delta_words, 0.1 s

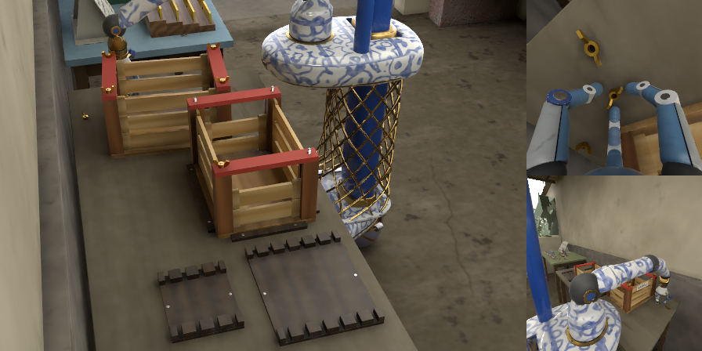R -462 1159 2011, 0 100 0, 70 0 -72, 40, tips 0 -28 146, 24 14 146, -24 14 146. Base. Camera 1953, 0 59 80, 100 0 0

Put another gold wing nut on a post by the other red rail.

R down 3 away 1 tipaway 0 close 9t500504500i496498500m504497500 B500500500
